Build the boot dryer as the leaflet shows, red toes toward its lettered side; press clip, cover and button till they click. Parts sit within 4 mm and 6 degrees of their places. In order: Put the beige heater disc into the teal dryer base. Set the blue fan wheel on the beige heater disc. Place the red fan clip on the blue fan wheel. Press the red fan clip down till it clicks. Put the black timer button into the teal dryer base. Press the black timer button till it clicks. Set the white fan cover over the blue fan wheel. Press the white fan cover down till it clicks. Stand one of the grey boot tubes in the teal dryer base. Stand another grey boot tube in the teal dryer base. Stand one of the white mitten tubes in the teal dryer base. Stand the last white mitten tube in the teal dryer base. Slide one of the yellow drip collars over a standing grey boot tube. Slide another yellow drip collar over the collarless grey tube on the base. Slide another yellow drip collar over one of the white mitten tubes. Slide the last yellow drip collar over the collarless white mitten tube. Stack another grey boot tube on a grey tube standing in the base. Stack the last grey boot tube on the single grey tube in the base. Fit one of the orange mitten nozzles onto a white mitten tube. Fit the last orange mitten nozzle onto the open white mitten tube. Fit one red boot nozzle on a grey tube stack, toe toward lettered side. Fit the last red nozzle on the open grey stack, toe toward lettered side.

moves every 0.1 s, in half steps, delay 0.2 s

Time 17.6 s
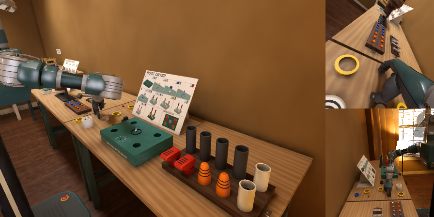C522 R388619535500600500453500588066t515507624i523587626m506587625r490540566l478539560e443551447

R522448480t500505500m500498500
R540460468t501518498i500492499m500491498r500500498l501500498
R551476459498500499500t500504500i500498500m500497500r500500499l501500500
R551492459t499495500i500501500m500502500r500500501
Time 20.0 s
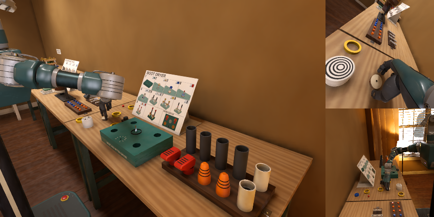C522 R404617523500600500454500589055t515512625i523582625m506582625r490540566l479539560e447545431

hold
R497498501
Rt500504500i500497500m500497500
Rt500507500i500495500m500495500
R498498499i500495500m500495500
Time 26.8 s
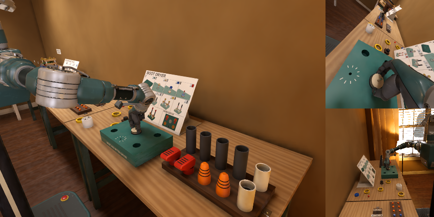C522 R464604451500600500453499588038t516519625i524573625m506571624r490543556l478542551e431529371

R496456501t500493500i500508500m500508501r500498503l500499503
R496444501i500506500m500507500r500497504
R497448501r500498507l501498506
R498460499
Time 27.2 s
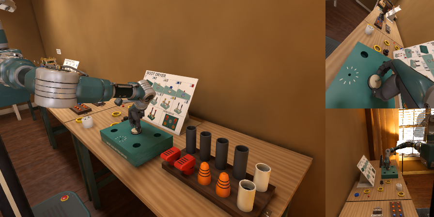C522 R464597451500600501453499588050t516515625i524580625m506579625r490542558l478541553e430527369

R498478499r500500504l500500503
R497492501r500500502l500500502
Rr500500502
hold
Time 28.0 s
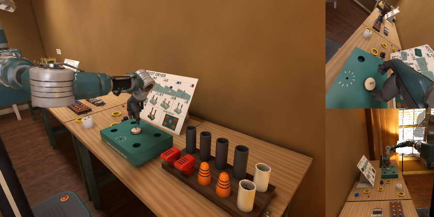C522 R464590451500600500453499588055t516512625i524581625m506582625r490540566l478539559e429527369

R494496506 B509535487
B505524491
hold
hold
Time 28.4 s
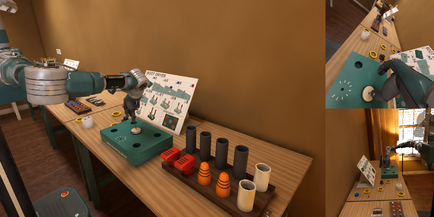C522 R458590458500600500456500590055t516512625i524581625m506582625r490540566l478539560e421527376

hold
hold
hold
hold
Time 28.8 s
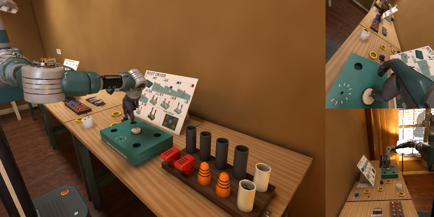C522 R457591457499600501457499590055t516512625i524581625m506582625r490540566l478539560e419527377

hold
hold
R491484508500504500500
R483470520500508500500
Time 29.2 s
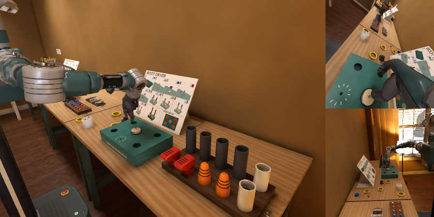C522 R457590458500600500456499590055t516512625i524581625m506582625r490540566l478539560e419527377

R469472543500514500500
R456484564500524500500
R445496579500530500500
R438502587501534498500
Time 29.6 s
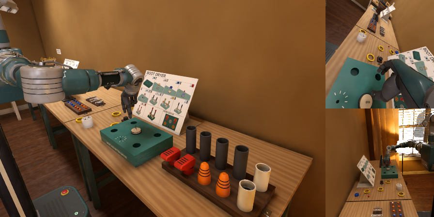C522 R454586463499600500462499592055t516512625i524581625m506582625r490540566l478539560e419526377

R438506594501536498500
R443508597500536500500
R453510600500534500500
R464508604502532501500e549512577
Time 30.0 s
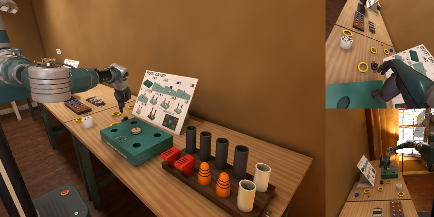C522 R442587481500600500485500599055t516512625i524581625m506582625r490540566l478539560e422528381

R476506606502532501500e549512589
R486506609500530500500t499500500
R494508609500528500500
R503504608501526498500
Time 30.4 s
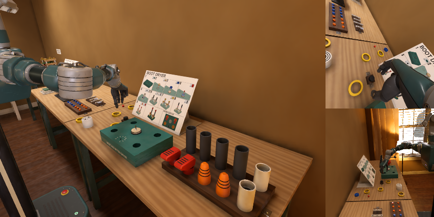C522 R434589506500600500512500599055t516512625i524581625m506582625r490540566l478539560e435532404

R512504607501524498500
R516504606501522498500
R520504607501522498500
R523504606501522498500e500508605
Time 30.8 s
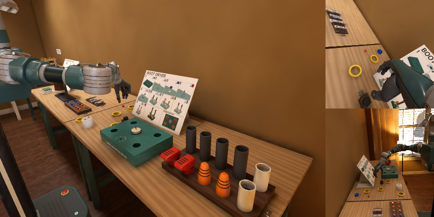C522 R435590530500600500530500595055t515512625i524581625m506582625r490540566l478539560e441537428

R525504605500520500500e493502607
R527504605502520501500
R527504605501520498500
R525506605501520498500
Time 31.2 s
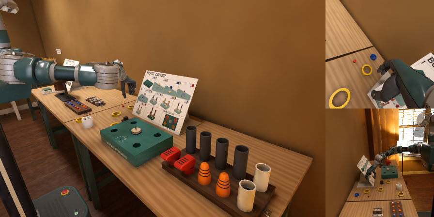C522 R441592553499600499544501590055t515512625i524581625m506582625r490540566l478539560e439538452

R525508605501520498500
R526516601501520498500
R523530591501518498500
R519546578501514498500
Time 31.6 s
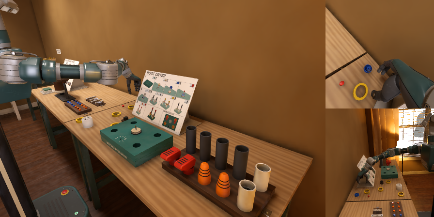C522 R446593577500600499557501582055t515512625i524581625m506582625r490540566l478539560e430540476

R514558549503510499500
R507560519e463522536
R504552501
R501536498
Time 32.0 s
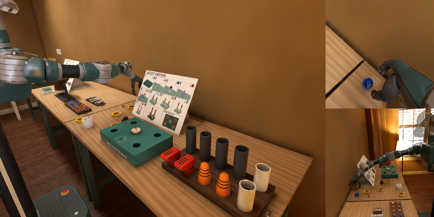C522 R449602591500600499564501577055t515512625i524581625m506582625r490540566l478539560e419543490

R501520498
hold
hold
R496498499
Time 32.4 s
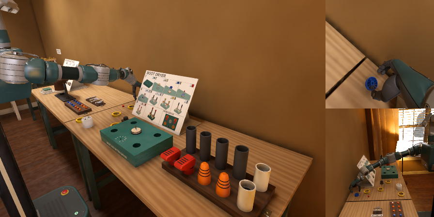C522 R450611591500600500565500576055t515512625i524581625m506582625r490540566l478539560e416546492

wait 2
R497498497
hold
R497498497
hold
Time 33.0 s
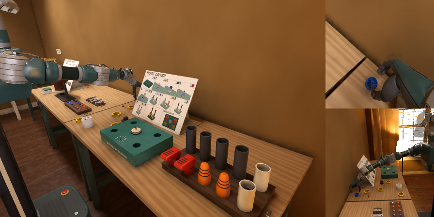C522 R450611591500600500564500577055t515512625i524581625m506582625r490540566l478539560e416546492

hold
R494508498
R492520498
R492528498
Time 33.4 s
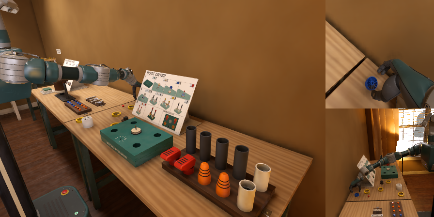C522 R450611591500600500564500576055t515512625i524581625m506582625r490540566l478539560e416546492

R494532498
R494528498
R496520499
R496508499
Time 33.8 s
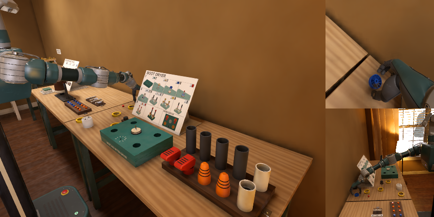C522 R449618591500600500564500576055t515512625i524581625m506582625r490540566l478539560e414550493

hold
hold
Rt500505500i500495500m500495500
R496496499
R496498499t500505500i500495500m500495500
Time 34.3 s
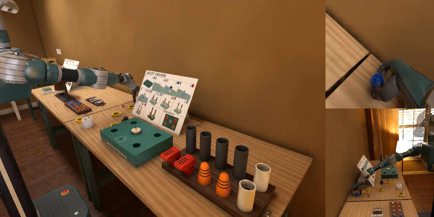C522 R449619591500600500564500576055t515512625i524581625m506582625r490540566l478539560e413551493

Rt500504500i500495500m500495500
Rt500504500i500495500m500496500
Rt500504500i500495500m500496500
Rt500505500i500495500m500496500
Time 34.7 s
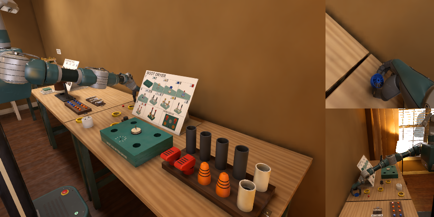C522 R449619591500600500564500576043t515517625i524575625m506575625r490540566l478539560e413551493

R496496499t500500499i500499500m500495500
R496480499t501505499i499497500m500499500
R497460497t501514497i499494498m500496498r500500498l501500498
R499434497t502522495i499491497m500493497r500500497
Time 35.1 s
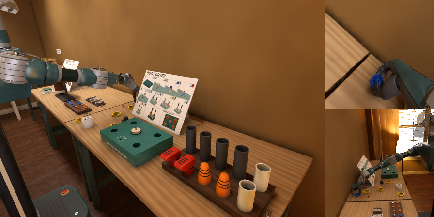C522 R449619591500600500564500577038t515518625i524571626m506571625r490540566l478539560e413551493

R498416493i499490497m500492497r500500497l501500497
R492408474498496499500t502520496i499489498m500491498r500500497e545454464
R487410450498490499500r500500497l500500498e560454437
R483432421499486502500r500500497l500500498e566468412
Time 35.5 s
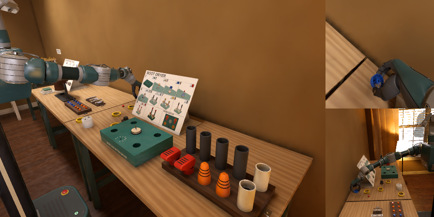C522 R449604590500600500564500577035t515521624i524571625m506571625r490540563l479539557e422542487

R479458401499482502500m500491497r500500497l500501498
R476480391499480502500
R473494388499480502500r500501497l500501498
R473500388497480501500
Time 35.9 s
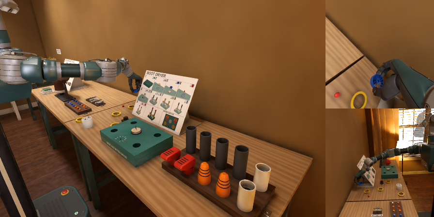C522 R446592575501600500557499582035t515521624i524571625m506571625r490540560l479540554e433538471

R475500389497480501500e523492390
R475500389499478502500r499501499l500501498
R475500389500478500500
R475500389499478502500
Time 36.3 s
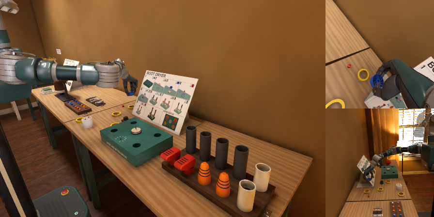C522 R441590548501600500543500590035t515521624i524571625m507571625r490541557l478541552e441537440

R477500388497478501500t502520495r500502499
R484500388497478501500
R490500388499476502500
R496498387499474502500
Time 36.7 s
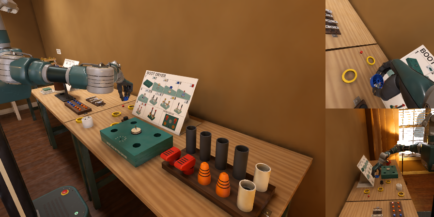C522 R437590527501600500529500596035t515521624i524571625m507571625r490542556l478542551e440536421

R504498388500474500500
R515498389500472500500
R525498390497470501500
R534498395497470501500
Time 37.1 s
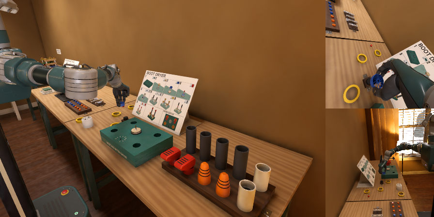C522 R437590499501600501509499600035t515521624i524571625m507571625r490543556l478542551e429531391

R543498398500468500500
R552496403500466500500
R557496407500466500500t502517496i498491498m499493497
R560496412500466500500t502519496i498490498m499492497
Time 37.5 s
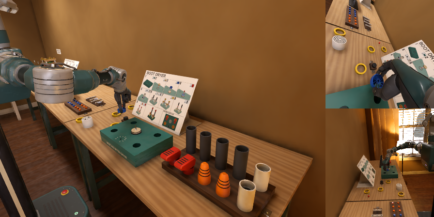C522 R445589477500600500486500599035t515521624i524571625m507571625r490543556l478542551e420527378

R556498417498468499500t502520495m500491497
R547504431498474499500
R537510445500478500500
R525516462500484500500t502517497i499491498m500493498
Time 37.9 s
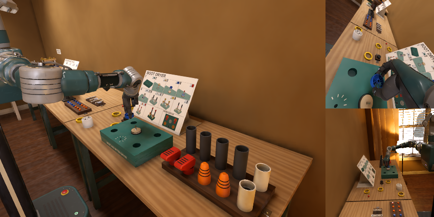C522 R457589460500600500465500594035t515521624i524571626m506571625r490543556l478542551e418526376

R514520477498492499500t501514497i499492498m499494498
R505514491
Rm500494498
hold
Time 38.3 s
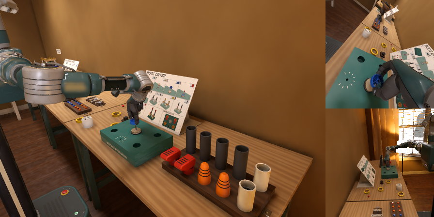C522 R464593451500600500455500589036t515520624i524571625m506571625r490543556l478542551e419527378

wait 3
R497498501
hold
R497498501
hold
hold
R497500501500498500500
R497502503501498503500
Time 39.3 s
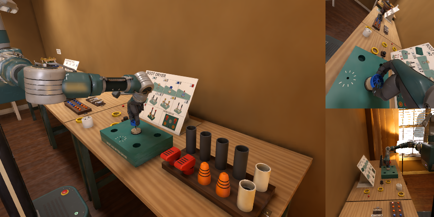C522 R464593451500600500455500589036t515520624i524571625m506571625r490543556l478542551e419527378

R497506503
R497508501
R497510501
R497510501
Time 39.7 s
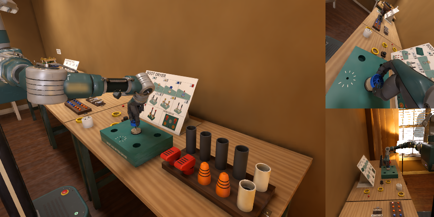C522 R464594451499600501454499589036t515520624i524571625m506571625r490543556l478542551e420528378

R497510501
R498508499
R498508499
R497510501
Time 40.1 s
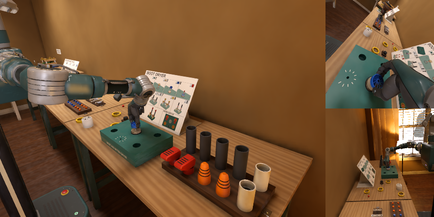C522 R464596451499600500454499589036t515520624i524571625m506571625r490543556l478542551e420528379

R497510501
R497508501
R496508501
R496510501
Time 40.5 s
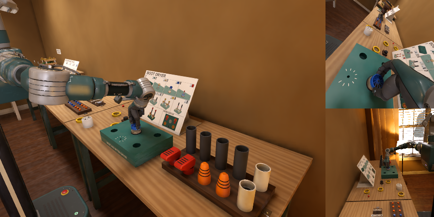C522 R464599451499600500454499589036t515520624i524571625m506571625r490543556l478542551e421529379

R498508499
R498502499
hold
hold
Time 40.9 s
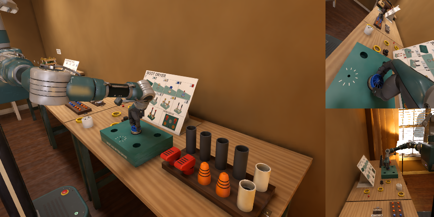C522 R464601451499600500454499589036t515520624i524571625m506571625r490543556l478542551e421529380

hold
Rt500507499i500496499m500497499
R497500501t500499500i500499500m500499500
Ri500501500m500501500
R498498499t500499500i500502500m500502500
R498480499t500499500i500503500m500503500
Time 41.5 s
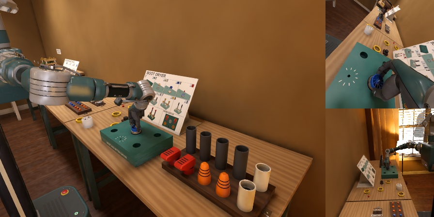C522 R464601451499600501454499589038t515518624i524571625m506572625r490543556l478542551e421529380

R497460501t500498500i500503500m500503500
R491440514t500493500i500509500m500508500r500498504l500499503
R486432531t500494500r500499503
R476452562r500498507l501498506e516498516
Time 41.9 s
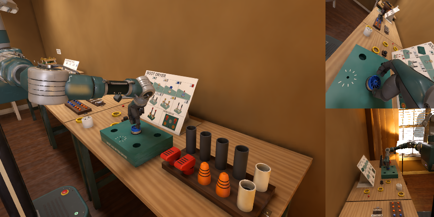C522 R464595452499600501454499589043t515517624i524575625m506575625r490543556l478542551e421528379

R469480591r500500504l500499503e529504533
R464502604r500500504l500500503e536508545
R462512605r500500502l500500502e538508552
R462516605r500500502e537510556
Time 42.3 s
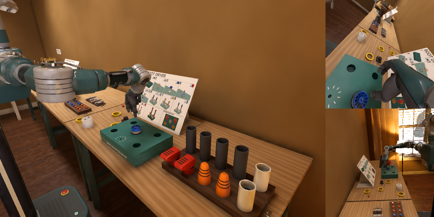C522 R459587467499600500454499589055t515511624i524582625m506581625r490541562l478540556e423528382

R463516603l501500501e535518562
R463516603r500499501l501500501e534518565
R463518603r500499501
R464516606501502498500r500499501
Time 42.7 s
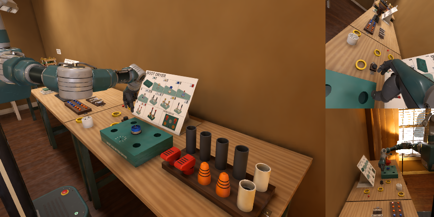C522 R451591490498600500454499589056t515511624i524582625m506582625r490541565l478540558e431531395

R462516605l500499501
R463516604501500498500
R463518604e518508588
R463518603
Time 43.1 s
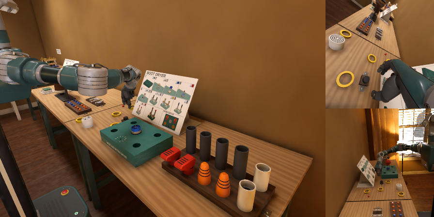C522 R443595512499600500454500589056t515511624i524582625m506582625r490540566l479539559e438534412

R464516604
R463516604
R463516603
R463516603501500498500e487510601
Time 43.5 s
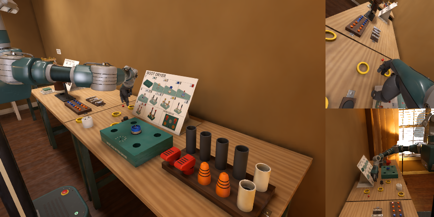C522 R436599535499600500454500589056t515511624i524582625m506582625r490540566l479539560e441537433

R463516604e480508603
R464516600e473510596
R466520592
R471520577
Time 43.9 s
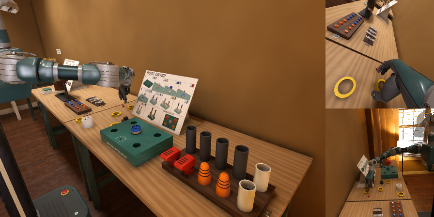C522 R427603560499600499454500589056t515511624i524582625m506582625r490540566l479539560e436540461

R477522560
R485524539
R490524524
R494514511
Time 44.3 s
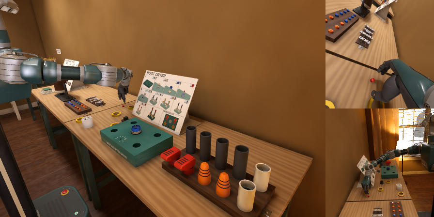C522 R423608573499600499454500589056t515511624i524582625m506582625r490540566l479539560e431543472

hold
hold
hold
hold
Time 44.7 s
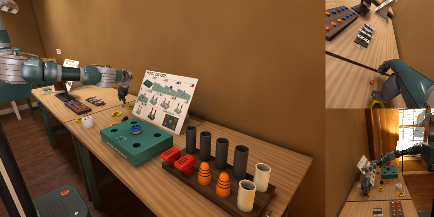C522 R422611576500600500454500589056t515511624i524582625m506582625r490540566l479539560e428545476

hold
R496504499t500506500i500494500m500495500
R496508499t500512500i500489500m500489500
R496514499t500512500i500488500m500488500
R494518500t501503500i500499500m500499500
R494522500t501508498i499496499m500497499r500500498l500501498
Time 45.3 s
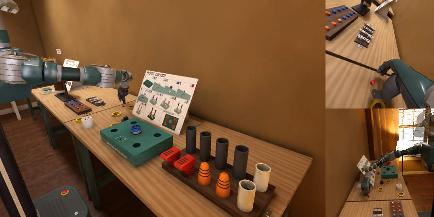C522 R422612575500600500454500589045t515517624i524576625m506576625r490540566l479539560e428546476

R496522499t500502500i500498500m500498500r500500501l501500500
R498520499t500504500i500496500m500497500r500501500l501500500
R498516499t500498501i500500501m500500501r500500501l500500501
R497510501t500504500i500498500m500498500
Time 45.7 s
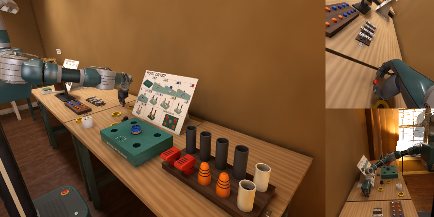C522 R422616575500600500454500589029t515526624i523570625m506570625r490540565l479539559e427548476

R498508499t500499500i500500499m500499500
Ri500500499
Ri500501500
hold
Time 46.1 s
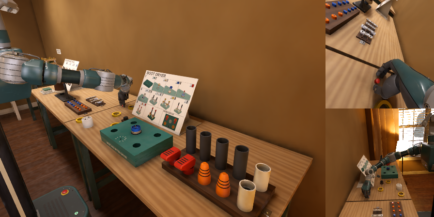C522 R422619575500600500454500589027t515526624i524568625m506568625r490540566l478539560e426550477

hold
R496498501t500504500i500496500m500495500
hold
Rt500504500i500496500m500495500
R498500499t500504500i500496500m500495500
